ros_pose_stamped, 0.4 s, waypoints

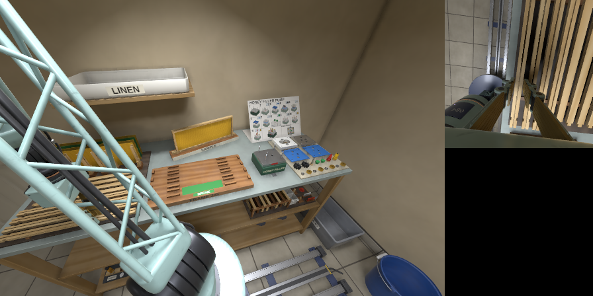R 373 -317 45, 0 0 -100, -3 -100 0, 25. Base. Head -106 37. Camera -44 126 629, -22 -77 -60, -96 27 0
pose: {position: {x: 0.3729, y: -0.3171, z: 0.0446}, orientation: {x: -1.000, y: 0.014, z: 0.000, w: 0.001}}
gripper: {position: 0.0255}
base: {forward: 0.0000, left: 0.0000, turn_left: 0.000}
head: {pan: -1.846, tilt: 0.647}

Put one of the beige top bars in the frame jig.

pose: {position: {x: 0.3730, y: -0.3172, z: 0.0470}, orientation: {x: -1.000, y: 0.014, z: -0.001, w: 0.001}}
gripper: {position: 0.0105}
